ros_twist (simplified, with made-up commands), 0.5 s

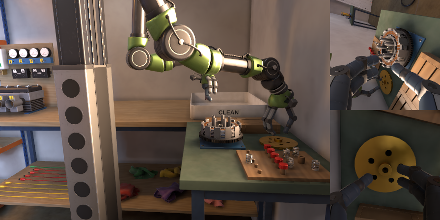R 598 20 903, 0 0 -100, -96 -29 0, 40, tips 0 -29 145, 12 28 146, -12 28 146. L 361 173 1015, 9 -87 -48, -20 46 -87, 21, tips 0 20 145, 12 -18 146, -12 -18 146. Base. Camera 296 -873 1167, -13 97 -20, 99 12 -3

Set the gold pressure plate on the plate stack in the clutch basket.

right_twist: {linear: {x: 0.003, y: 0.000, z: -0.053}, angular: {x: -0.02, y: 0.05, z: 0.02}}
right_gripper: {position: 0.025}
right_thumb: {thumb_x: 0.000, thumb_y: 0.014, thumb_z: 0.000}
right_index: {index_x: 0.000, index_y: -0.018, index_z: 0.000}
right_middle: {middle_x: 0.000, middle_y: -0.014, middle_z: 0.000}
left_twist: {linear: {x: 0.001, y: 0.000, z: 0.000}, angular: {x: 0.00, y: 0.00, z: 0.00}}
left_gripper: {position: 0.021}
left_thumb: {thumb_x: 0.000, thumb_y: 0.000, thumb_z: 0.000}
left_index: {index_x: 0.000, index_y: 0.000, index_z: 0.000}
left_middle: {middle_x: 0.000, middle_y: 0.000, middle_z: 0.000}
cmd_vel: {linear: {x: 0.000, y: 0.000}, angular: {z: 0.000}}
